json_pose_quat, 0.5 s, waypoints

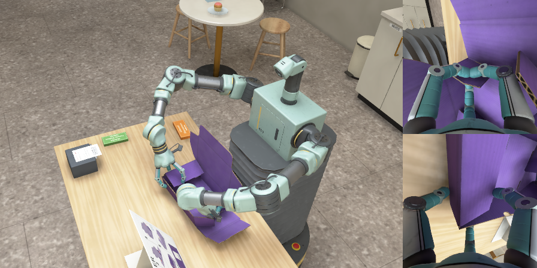R 531 -87 855, -12 39 -92, 38 87 32, 78, tips 0 -51 147, 45 29 145, -32 19 147. L 421 128 844, -68 -3 -73, 62 51 -60, 0, tips 0 6 131, 5 -2 132, -10 -7 132. Base. Camera 1046 907 2127, -41 -62 -67, -85 52 4
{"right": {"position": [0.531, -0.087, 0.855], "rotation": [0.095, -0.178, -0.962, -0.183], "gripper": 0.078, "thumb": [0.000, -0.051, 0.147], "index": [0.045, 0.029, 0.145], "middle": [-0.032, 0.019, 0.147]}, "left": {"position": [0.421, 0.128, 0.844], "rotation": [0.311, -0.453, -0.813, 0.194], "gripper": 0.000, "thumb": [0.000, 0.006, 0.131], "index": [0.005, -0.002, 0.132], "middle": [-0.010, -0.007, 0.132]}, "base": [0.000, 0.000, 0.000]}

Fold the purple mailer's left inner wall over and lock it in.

{"right": {"position": [0.530, -0.086, 0.854], "rotation": [0.095, -0.178, -0.962, -0.181], "gripper": 0.059, "thumb": [0.000, -0.051, 0.146], "index": [0.043, 0.016, 0.148], "middle": [-0.024, 0.016, 0.144]}, "left": {"position": [0.421, 0.130, 0.838], "rotation": [0.312, -0.451, -0.814, 0.192], "gripper": 0.014, "thumb": [0.000, -0.010, 0.116], "index": [-0.017, 0.010, 0.107], "middle": [0.013, 0.009, 0.108]}}
